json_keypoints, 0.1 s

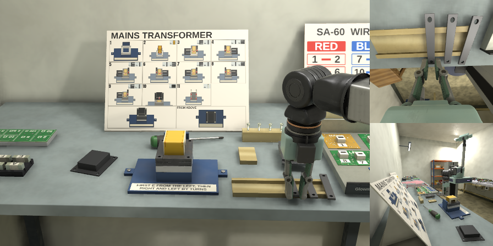R 384 -428 30, 0 0 -100, -100 0 0, 15. Base. Camera 566 285 505, 6 -91 -41, -100 -6 -2
{"arm": {"points": [383.8, -428.2, 150.1, 401.4, -428.2, 30.1, 366.4, -428.2, 30.1]}, "base": [0.0, 0.0, 0.000]}

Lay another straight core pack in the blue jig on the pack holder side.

{"arm": {"points": [438.4, -442.0, 176.4, 448.4, -442.1, 56.4, 428.4, -442.1, 56.4]}, "base": [0.1, 0.0, 0.000]}
